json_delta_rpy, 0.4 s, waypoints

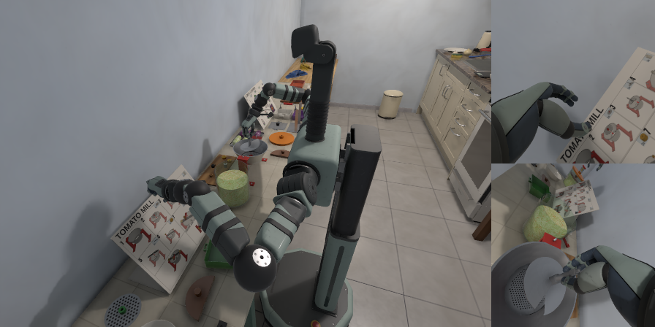R 417 -322 994, 2 0 -100, 53 85 1, 3, tips 12 30 104, 21 47 106, 5 45 105, -8 36 47. L 516 309 1094, 49 -14 -86, -83 23 -51, 44, tips 13 -11 104, 20 -68 105, 5 -68 105, -8 -34 55. Base. Camera 7 771 1629, 31 -76 -57, -94 -34 -5

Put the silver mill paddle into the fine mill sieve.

{"right": {"position": {"x": -1.8, "y": -1.1, "z": -34.7}, "rotation": {"roll": 0.0, "pitch": 0.5, "yaw": 0.0}, "grip": 0.00, "thumb": {"thumb_x": 1.8, "thumb_y": 9.2, "thumb_z": -3.0}, "index": {"index_x": -2.0, "index_y": -7.5, "index_z": -2.9}, "middle": {"middle_x": -0.5, "middle_y": -1.4, "middle_z": -0.8}, "ring": {"ring_x": 0.0, "ring_y": -0.8, "ring_z": 1.6}}, "left": {"position": {"x": 0.6, "y": 1.4, "z": -1.1}, "rotation": {"roll": 0.0, "pitch": 0.1, "yaw": 0.0}, "thumb": {"thumb_x": 0.1, "thumb_y": 0.1, "thumb_z": 0.0}, "index": {"index_x": 0.0, "index_y": -0.5, "index_z": 0.5}, "middle": {"middle_x": 0.0, "middle_y": -0.6, "middle_z": -0.2}, "ring": {"ring_x": 0.0, "ring_y": -0.4, "ring_z": 0.2}}, "base": {"forward": 0.0, "left": 0.1, "turn_left": 0.0}}
